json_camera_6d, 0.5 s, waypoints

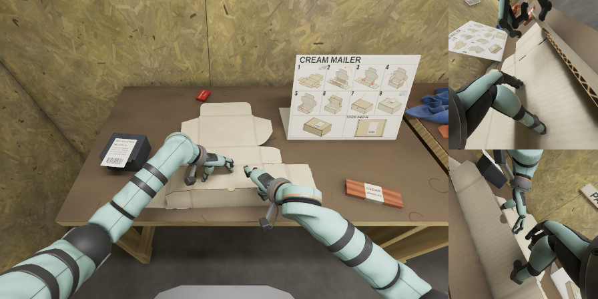R 85 106 621, -9 38 92, -49 -82 29, 31, tips 10 10 91, 13 70 92, 5 37 63. L -22 84 708, 3 62 79, -92 32 -22, 81, tips 13 11 103, 18 -88 104, 3 -91 105. Base. Head 0 45. Camera 1393, 0 -63 -77
{"right": {"position": [0.085, 0.106, 0.621], "rotation": [-0.867, 0.425, -0.259, -0.490, -0.821, 0.293], "gripper": 0.031, "thumb": [0.010, 0.010, 0.091], "index": [0.013, 0.070, 0.092], "middle": [0.005, 0.037, 0.063]}, "left": {"position": [-0.022, 0.084, 0.708], "rotation": [0.390, 0.717, -0.577, -0.920, 0.322, -0.222], "gripper": 0.081, "thumb": [0.013, 0.011, 0.103], "index": [0.018, -0.088, 0.104], "middle": [0.003, -0.091, 0.105]}, "base": [0.000, 0.000, 0.000], "head": [0.002, 0.786]}

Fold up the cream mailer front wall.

{"right": {"position": [0.087, 0.139, 0.573], "rotation": [-0.872, 0.335, -0.357, -0.465, -0.796, 0.388], "gripper": 0.033, "thumb": [0.012, 0.008, 0.092], "index": [0.013, 0.070, 0.092], "middle": [0.005, 0.036, 0.062]}, "left": {"position": [-0.023, 0.092, 0.715], "rotation": [0.380, 0.716, -0.585, -0.925, 0.304, -0.227], "gripper": 0.073, "thumb": [0.013, 0.008, 0.104], "index": [0.018, -0.089, 0.105], "middle": [0.007, -0.084, 0.107]}, "base": [0.000, 0.000, 0.000], "head": [0.001, 0.786]}
